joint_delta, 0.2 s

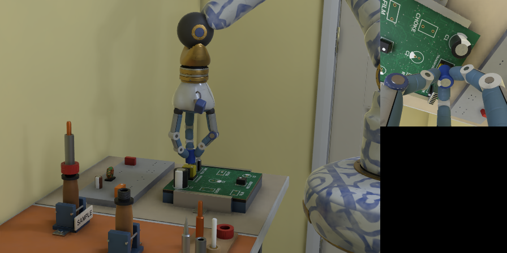R joints -103 -47 -117 113 -53 55 34, 430 -210 98, 1 0 -100, 93 -36 1, 14, tips 0 -13 145, 15 9 146, -13 8 146. Torso joints 542. Base. Camera 419 1029 455, 1 -97 -24, -100 -2 2

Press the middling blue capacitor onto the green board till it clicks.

R519547456561526437649527t500534474i458476456m542475454 B500500500
